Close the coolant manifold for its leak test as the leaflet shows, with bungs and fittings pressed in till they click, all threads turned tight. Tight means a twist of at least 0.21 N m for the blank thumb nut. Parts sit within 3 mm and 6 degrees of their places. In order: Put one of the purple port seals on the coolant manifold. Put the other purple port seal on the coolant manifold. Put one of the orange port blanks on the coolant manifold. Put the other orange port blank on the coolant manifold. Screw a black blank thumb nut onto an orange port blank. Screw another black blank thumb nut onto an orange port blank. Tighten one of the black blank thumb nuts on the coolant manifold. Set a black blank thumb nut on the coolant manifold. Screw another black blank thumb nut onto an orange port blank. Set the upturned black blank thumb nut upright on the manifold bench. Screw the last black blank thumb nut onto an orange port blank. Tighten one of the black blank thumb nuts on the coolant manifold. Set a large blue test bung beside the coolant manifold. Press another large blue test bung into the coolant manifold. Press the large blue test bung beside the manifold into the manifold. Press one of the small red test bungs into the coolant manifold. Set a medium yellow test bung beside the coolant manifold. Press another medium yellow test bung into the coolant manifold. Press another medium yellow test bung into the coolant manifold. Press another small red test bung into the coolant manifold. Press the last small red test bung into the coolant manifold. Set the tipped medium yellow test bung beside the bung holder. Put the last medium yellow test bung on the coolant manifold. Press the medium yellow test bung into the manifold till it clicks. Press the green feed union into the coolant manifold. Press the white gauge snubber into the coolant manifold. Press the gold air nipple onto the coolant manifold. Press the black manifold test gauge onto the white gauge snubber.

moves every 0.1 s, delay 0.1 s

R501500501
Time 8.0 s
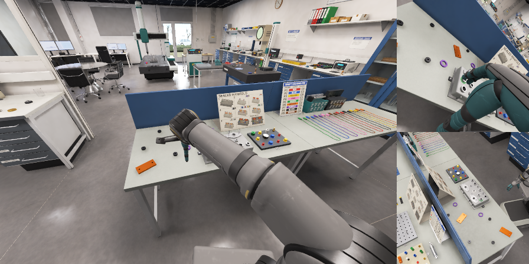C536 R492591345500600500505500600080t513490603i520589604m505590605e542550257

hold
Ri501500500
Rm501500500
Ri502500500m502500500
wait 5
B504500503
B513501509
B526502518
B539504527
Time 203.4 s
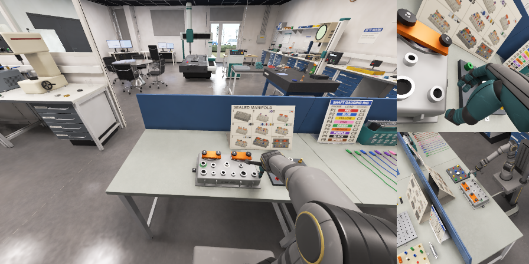C536 R579633351500600500557500582043t513512604i520567606m506567605e543550262

B484436499
B485440499
B486447500
B488454500
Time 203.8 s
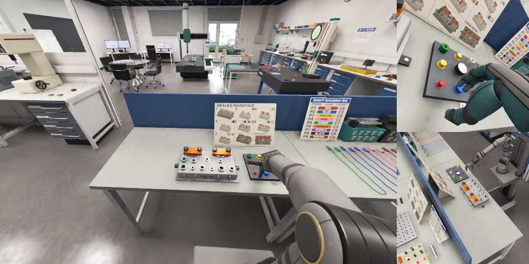C536 R579633351500600500557500582043t513512604i520567606m506567605e544550261

B490463500
B493472500
B495483500
B498492500
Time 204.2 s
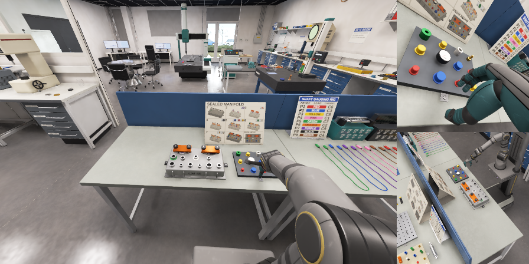C536 R579633351500600500557500582043t513512604i520567606m506567605e545550261

hold
hold
hold
hold
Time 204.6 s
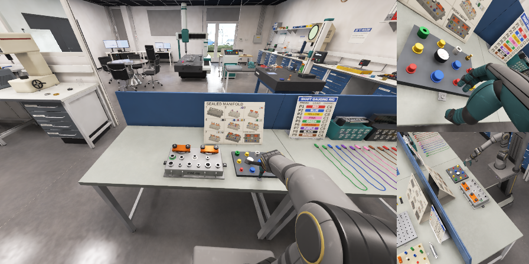C536 R579633351500600500557500582043t513512604i520567606m506567605e547550261

R500503505500496500500
R500507511500490500500
R499512520500482500500
R500515527500476500500
R501518533500472500500
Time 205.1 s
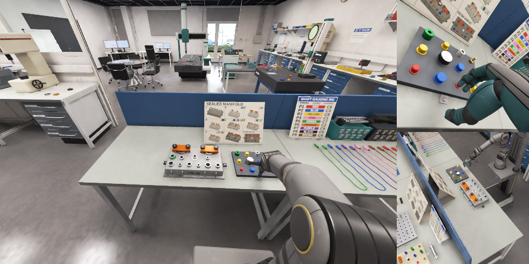C536 R578635353500600500550500587043t513512604i520567606m506567605e546550264

R502520538501468500500
R501519536501469500500
R500516530502474501500
R500510520502483501500
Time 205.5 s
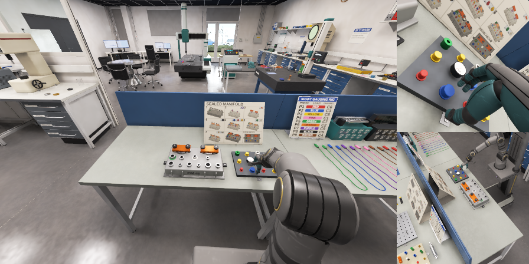C536 R579641364501600499520501598043t513512604i520567606m506567605e547553277

hold
R500501504501496500500
hold
hold
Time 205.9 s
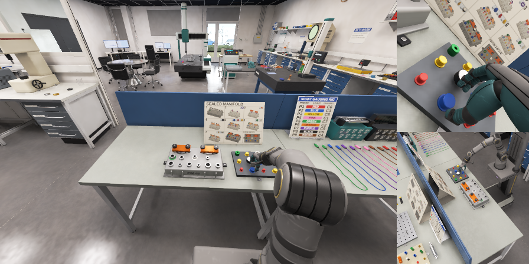C536 R579643369500600500505500600043t513512604i520567606m506567605e551556282

R500500500
R500502500t500503500i500496500m500497500
R499508500t500505500i500495500m500495500
R499514500i500495500m500495500
R499517500t500504500i500494500m500495500
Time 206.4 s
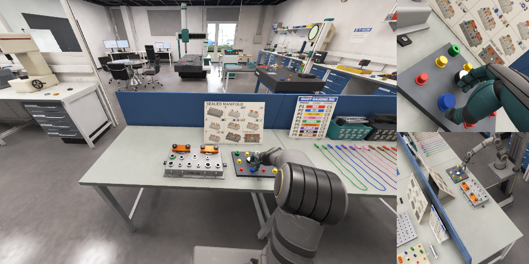C536 R579644369500600500504500600038t513514604i520565606m506565605e551556283

R500516500t500504500i500494500m500495500
R500512500i500494500m500495500
R500507500t500503500i500494500m500495500
Rt500503500i500494500m500495500
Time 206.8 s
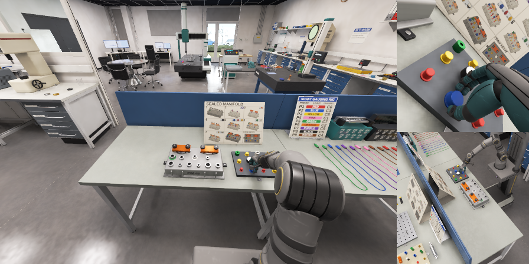C536 R578649369500600500504500600027t513518604i520558606m505558605e552557284

Rt500503500i499494500m500495500
Rt500499500i499498499m500495500
Rt500504499i499496499m500498499
Rt501512497i499493497m500495497
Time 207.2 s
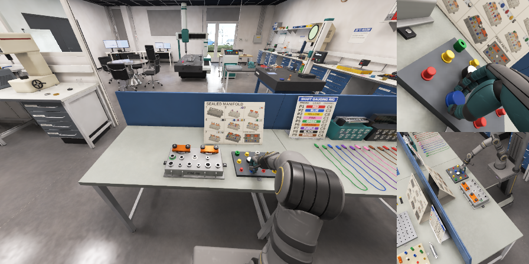C536 R578650369500600501504499600022t513519604i520553606m506554606e553557285

Rt502519495i499490497m499493496
R500495500m499492497
R500487500t501518495i498490497m499492497
R492475500
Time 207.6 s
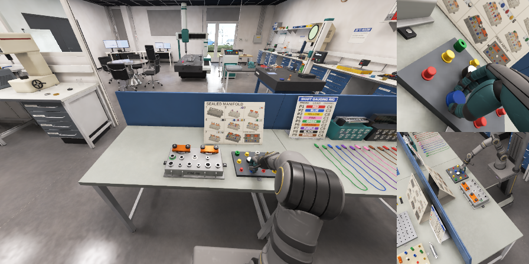C536 R578649369500600500504500600018t513522604i521552605m505553605e552557284

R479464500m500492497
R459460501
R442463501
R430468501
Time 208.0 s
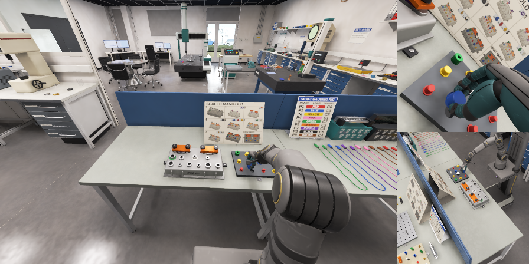C536 R570639369500600500504500600018t512522604i520552605m505553605e548554280

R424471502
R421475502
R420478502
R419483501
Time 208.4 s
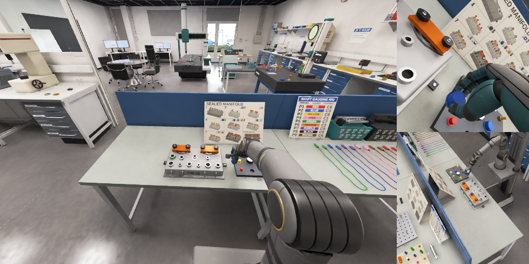C536 R546630369501600500504500600016t513523604i520550605m505554605e542552272

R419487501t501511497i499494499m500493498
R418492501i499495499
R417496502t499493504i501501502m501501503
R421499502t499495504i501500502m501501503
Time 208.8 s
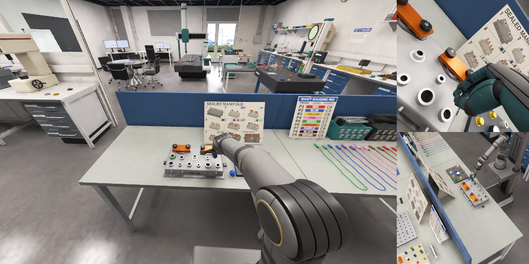C536 R520626369501600500504500600000t513536601i519543604m505544602e538552271

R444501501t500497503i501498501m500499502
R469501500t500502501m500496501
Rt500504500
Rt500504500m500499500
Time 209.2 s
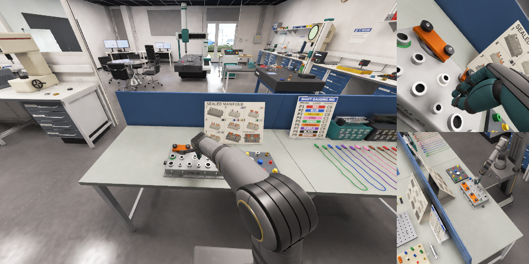C536 R503626370501600500504500600000t513533604i520542605m505543605e531553274

Rt501508498i499496499m499497498
Rt501512495i498493497m499494496
R508500501t501506497i499499499m500499498
R517501503t500490500i501511501m501513501
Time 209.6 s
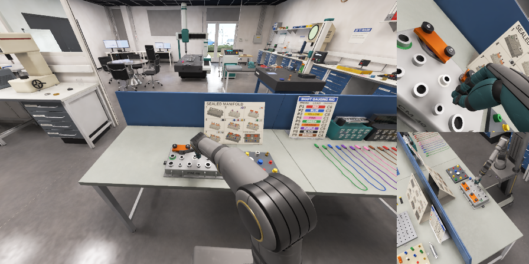C536 R502626370500600500504500600000t512536604i520541605m505541604e531553274

R533502505t500478501i502521501m500519501
R548503507t500476501i501520500m500521501
R563505509i499516499m500515500
R573507511
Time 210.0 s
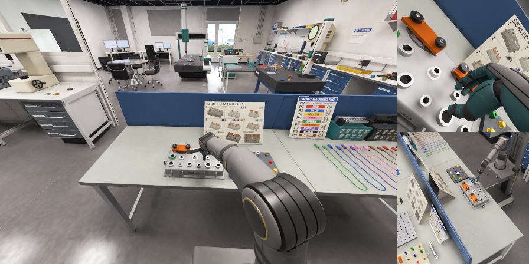C536 R513627371500600500504500600032t513516605i521561606m505562605e533553274

R579509512
R581510512
R581512512
R581514512
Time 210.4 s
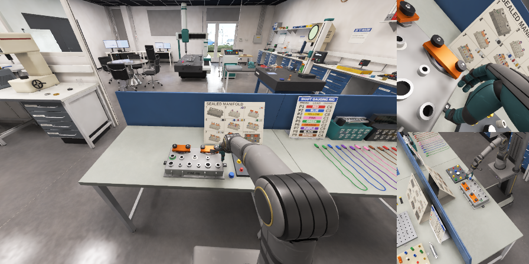C536 R540630375500600500504500600043t512511604i520567605m505567605e540553277

R580516512
R580517512
R580518512
R579520512
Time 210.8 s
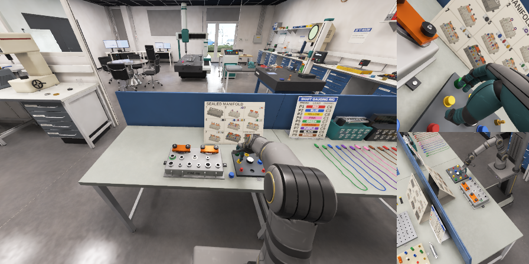C536 R566635379500600500505500600043t512511604i520567605m505567605e548556284

R575520511
R569520510
R556516508
R542513505500500500500
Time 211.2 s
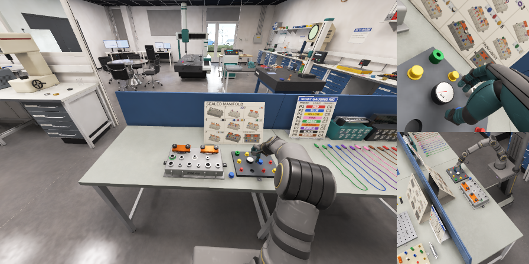C536 R586641382500600500504500600043t512511604i520567605m505567605e557561290

R526508503
hold
hold
hold
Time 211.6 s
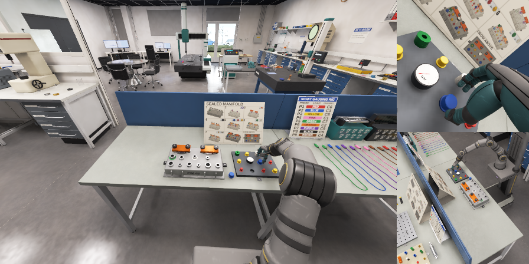C536 R594644383500600500504500600043t512511604i520567605m505567605e562566294

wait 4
R499500501
hold
hold
R500499500
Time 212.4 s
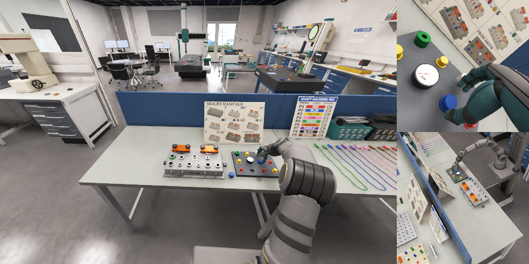C536 R594644384500600500504500600043t512511604i520567605m505567605e562566294

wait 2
R501507500t500506500i500496500m500496500
R501513500i500495500m500495500
R501518500t500506500m500495500
R501516500t500504500i500496500m500495500
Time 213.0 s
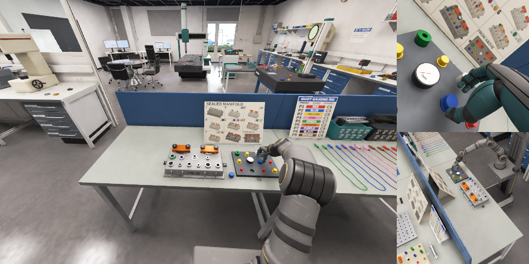C536 R594645383500600500504500600036t513515604i520564605m505564605e563566294

R500512499t500504500i500496500m500495500
R501507499t500504500i500496500m500495500
R501503500t500504500i500496500m500495500
Rt500504500i500496500m500495500
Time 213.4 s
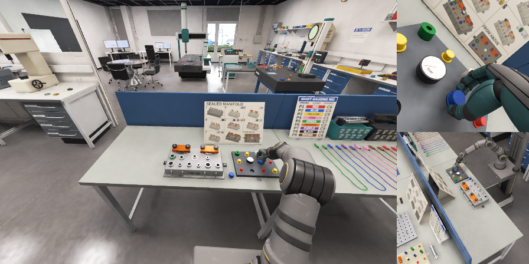C536 R595650383500600500504500600026t513520604i520559605m505558605e564567295

Rt500504500i500496500m500499500
Rt500499500i500496500
Rt500501499i501500500m500499499
Rt500509498i500498499m500495498
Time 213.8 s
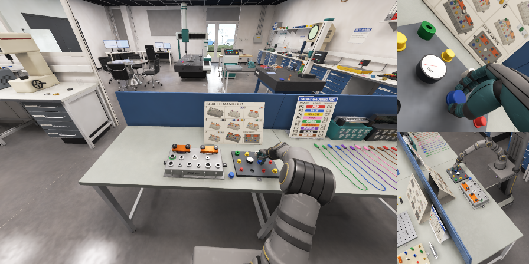C536 R595650383500600500504500600022t513521605i520556605m506556606e564568295

Rt501515497i499496499m500493498
Rt501515496i499494498
R500497500m499492497
R500494500i499493498m499492497
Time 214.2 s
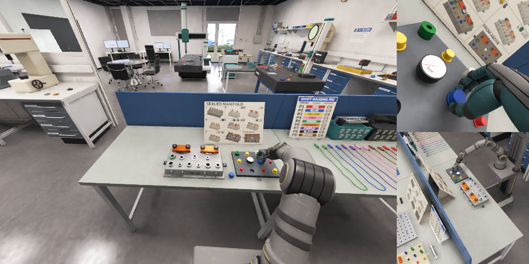C536 R595650383500600500504500600019t513523604i520555605m506556605e564568295

R500491500t501514496
R500488500
R500490500
R500493500
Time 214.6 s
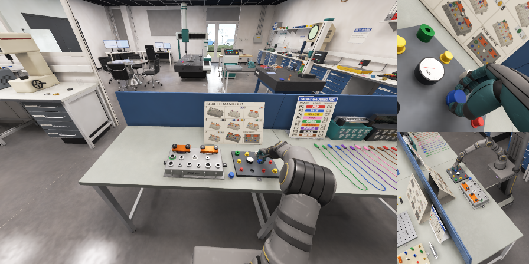C536 R595648383500600500504500600019t513523604i520555605m505555605e564567295

hold
hold
hold
R499491500
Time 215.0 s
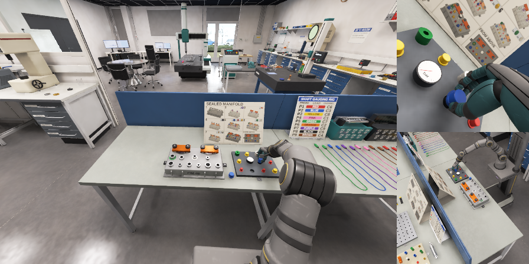C536 R595646383500600500504500600019t513523604i520555605m505555605e563566294

R496481500
R484468499
R468461497
R448464495
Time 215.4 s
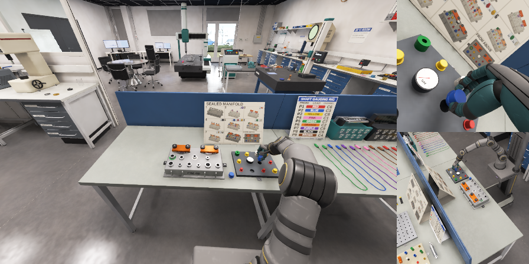C536 R590638383500600500504500600019t513523604i520555605m505555605e559563292

R432472493
R422481492
R417485491t501517495i499492498m500491497
R416487491t501518494i499491497m500490496
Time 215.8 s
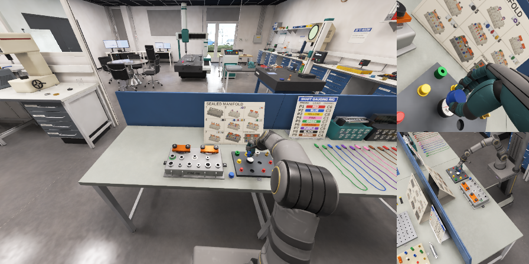C536 R571631381500600500504500600019t513523604i520555605m505555605e551558286

R416488491
R416490492
R416491492i498492498
R415493492
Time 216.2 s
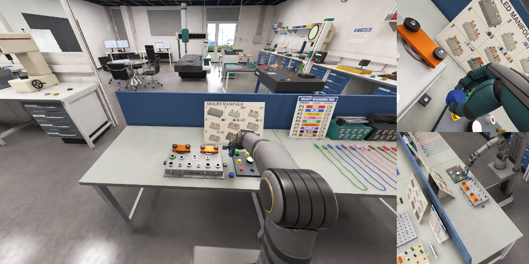C536 R544627378500600500504500600018t513523604i520554605m505555605e542554279

R415494492
R415496492
R415498491
R415500491
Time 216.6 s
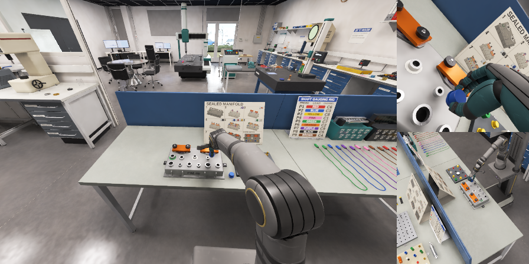C536 R513626375500600500504500600018t513524604i520555605m505555605e534554277

R416501491
R416502492
R417503492e461516509
R420504492e460519509
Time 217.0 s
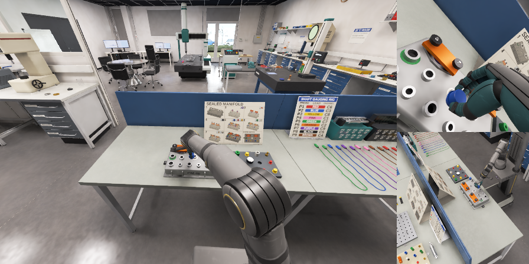C536 R490626373500600500504500600018t513524604i520555605m505555605e527556279

R426505492
R445509494
R465514496
R484512498
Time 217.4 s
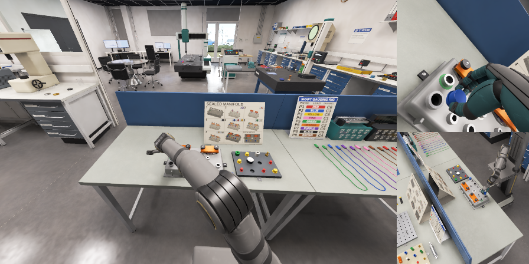C536 R467628371500600500504500600018t513524604i520555605m505555605e515563282

hold
hold
hold
hold
hold
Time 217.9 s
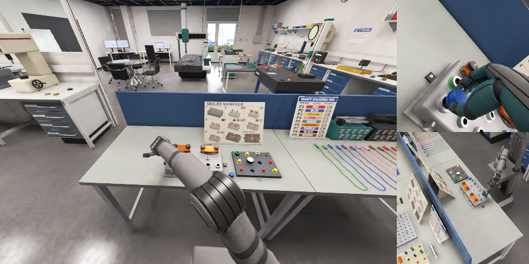C536 R464631370500600500504500600018t513524604i520555605m505555605e512565283

hold
R502499500
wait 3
R501502500
R501505499501500500500
R501506499
R501506500
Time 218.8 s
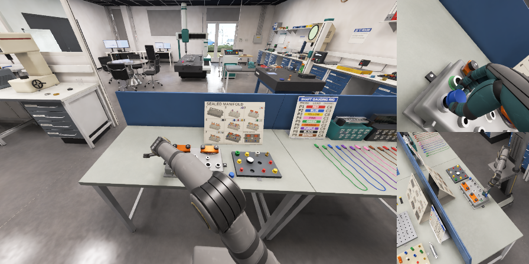C536 R464632370500600500504500600018t513524604i520555605m505555605e512565283

R502505502
R502505502
R502506502
R501507500
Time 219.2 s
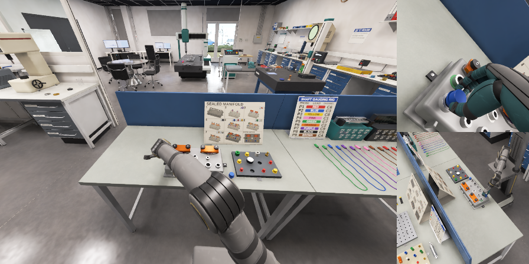C536 R465634370500600501504499600018t513523604i520555605m505555605e511565283

R501509500
R501512499
R500514499
R499515498
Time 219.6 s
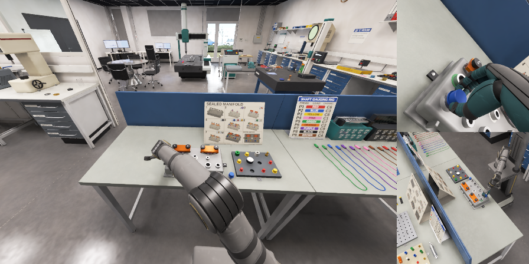C536 R464635371500600502504498600018t512524604i520554605m505555605e510565283

hold
hold
R501505500
R502500501
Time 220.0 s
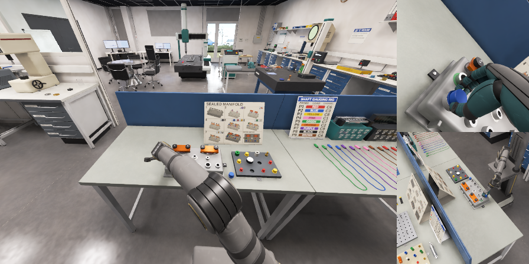C536 R464637370500600502504498600018t512524604i520554605m505555604e510566283

hold
R502500501
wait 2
Rt501509498i499496499m500495499
Rt500501500i500499500m500499500
Rt500499500i500501500m500501500
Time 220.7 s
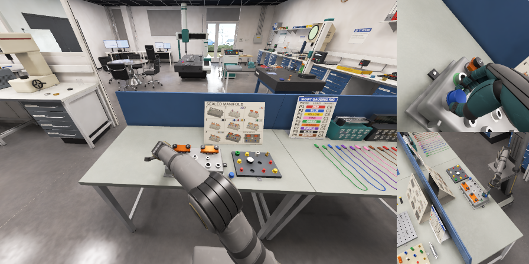C536 R465636370500600501504499600020t513522604i520555605m505555605e511566283

R502498500t500499500i500502500m500502500
R503492500t500499500i500502500m500503500
R507484500500498500500t500498500i500503500m500503500
R524478498500493500500t500491500i500509500m500508500
R543476496500487500500t500491500i500509500m500509500
